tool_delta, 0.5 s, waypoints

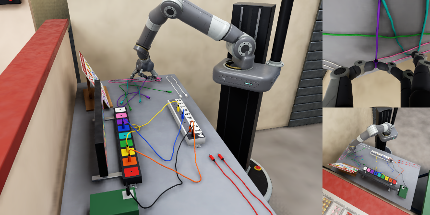R -101 684 1662, 6 88 46, -93 -13 36, 4, tips 0 -16 158, 30 102 173, 0 12 161, -30 100 174. Base. Camera 1535, -1 48 88, 100 1 0

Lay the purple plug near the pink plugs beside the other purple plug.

R509454474526533552496t500513492i500499500m500481488r500501499 B500500500
